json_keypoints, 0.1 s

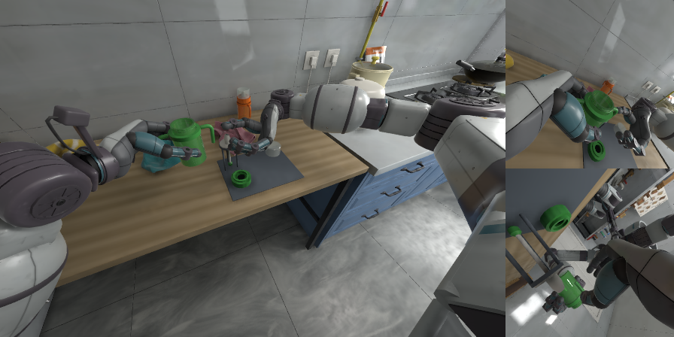R 611 -202 177, 10 97 23, -94 17 -29, 47, tips 21 24 153, 30 92 155, 6 92 154. L 631 -89 182, 0 -88 -47, -100 -1 0, 60, tips 22 -13 153, 30 -94 154, 6 -94 155. Base. Camera 249 -44 428, 61 -38 -69, -53 -85 0
{"right": {"points": [598.6, -318.3, 149.4, 642.3, -207.8, 187.0, 579.3, -196.5, 167.3], "thumb": [21.0, 24.5, 152.9], "index": [29.6, 91.8, 154.7], "middle": [5.9, 91.9, 154.3]}, "left": {"points": [630.1, 17.4, 238.5, 590.5, -88.8, 182.3, 670.8, -88.4, 182.3], "thumb": [21.8, -13.4, 153.2], "index": [29.9, -93.7, 154.4], "middle": [5.8, -94.4, 154.7]}, "base": [0.0, 0.0, 0.000]}

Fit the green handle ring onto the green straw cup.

{"right": {"points": [630.1, -327.1, 177.5, 644.4, -204.8, 198.2, 589.8, -210.7, 157.2], "thumb": [21.1, 23.4, 152.9], "index": [29.5, 92.3, 154.7], "middle": [6.0, 92.4, 154.3]}, "left": {"points": [630.4, 17.8, 234.4, 598.2, -88.4, 178.3, 663.7, -88.0, 178.2], "thumb": [22.8, -41.4, 149.3], "index": [29.7, -76.6, 151.4], "middle": [6.0, -83.4, 152.2]}, "base": [0.2, 0.1, 0.000]}
